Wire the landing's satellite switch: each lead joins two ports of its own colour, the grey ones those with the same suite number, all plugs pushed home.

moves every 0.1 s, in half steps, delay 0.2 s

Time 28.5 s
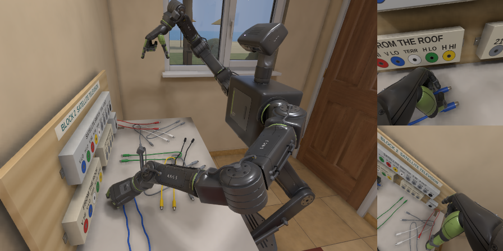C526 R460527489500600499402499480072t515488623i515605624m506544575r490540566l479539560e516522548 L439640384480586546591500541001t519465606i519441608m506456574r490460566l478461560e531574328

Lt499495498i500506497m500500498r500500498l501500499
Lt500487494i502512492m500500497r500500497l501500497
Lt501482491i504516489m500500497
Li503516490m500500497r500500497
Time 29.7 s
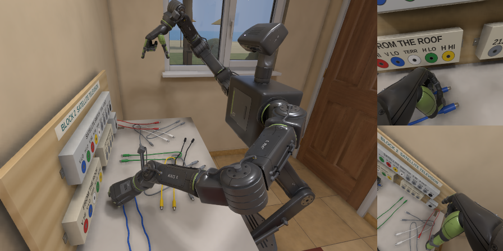C526 R460527489500600499402499480072t515488623i515605624m506544575r490540566l479539560e516522548 L439640384479586546591501541000t518461605i520449605m506456567r490459560l479460554e531574328

L508436493506468489500t500496498i500502499e494462501
L510438490509456486500t500495498i500503499m500500501e493468503
L508442489511452486500i501504499e491476506
L511452486513452484500t501495497i501504498r499500499l500500499e493478505
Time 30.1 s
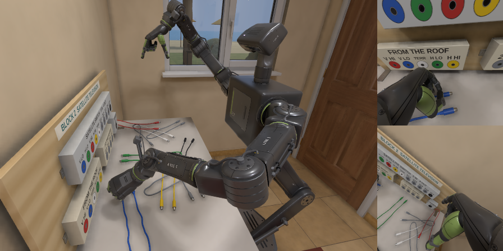C526 R461526489499600499402499480072t515488623i515605624m506544575r490540566l479539560e516521549 L440628382476586545580492560000t518460605i519449606m506456569r490459562l479460556e530567327

L512458480515452487500t501494497i501505498m500500499e493478505
L514468474517452489500t501497499i500502499m500500497r500500497l500499498
L514476474514460491500t500499500i499501500l500499498
L510488484507478495500i499500500r500499499l501500499
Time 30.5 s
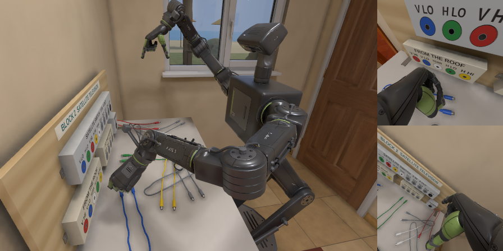C526 R460527489500600499402499480072t515488623i515605624m506544575r490540566l479539560e516522548 L442619378468584544551476583000t518460605i520450606m506456568r490459560l478459555e529563328

Lt500499499m500499500
Lm500500501r500500501l501501501
L502498500500500500500i500501500
Lm500500501r500500501
Lt500502500i500496501m500500502r500500502l500500502
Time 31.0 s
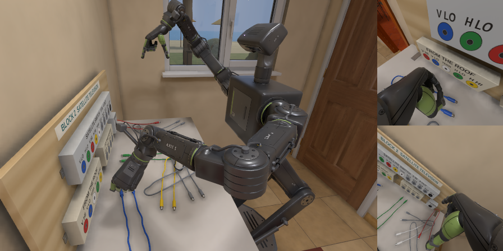C526 R460527489500600499402499480072t515488623i515605624m506544575r490540566l479539560e516522548 L443618376465583543542473587000t517461606i519449607m507456567r490459560l479460555e530563328

Lt500507501i499490501m500499504l500501504
Lt500510501i498487501m500499504r500500502l500501504
Li498490500m500499503r500500502
Lt500504500m500500502r500500502l500500502
Lr500500502
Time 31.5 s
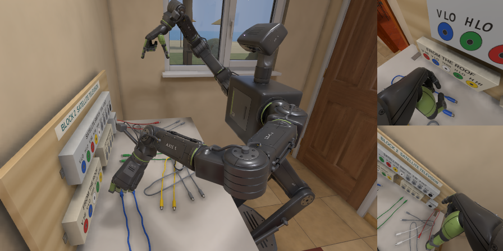C526 R460526489500600499402499480072t515488623i515605624m506544575r490540566l479539560e516522548 L443618376465583543542473587008t517470607i518437608m507455571r490459563l479461558e530563328

Lm500500501r500500502
Lm500501501
Lr500501501
Lm500501501r500501501
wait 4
L504496499
hold
hold
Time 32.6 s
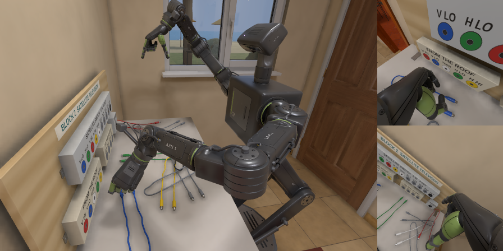C526 R460527489500600499402499480072t515488623i515605624m506544575r490540566l479539560e516522548 L443618376465583543542473587010t517471607i517435608m507457574r490460566l478461560e530563328

hold
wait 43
L501506504495512503500
L502514511491524504500
L503522517488534508500
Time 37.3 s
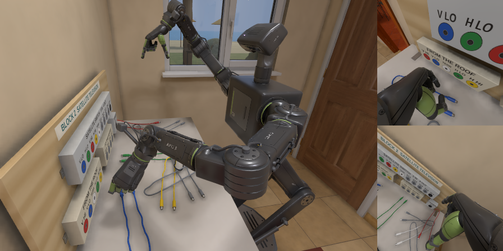C526 R460526489500600499402499480072t515488623i515605624m506544575r490540566l479539560e516522548 L443618376466583543545474585010t517471607i517435608m507457574r490460566l478461560e530563327

L502526519488542510500
L502528519487544512500
L502528519487544514500e507512495
L502526521489544514500e505508497
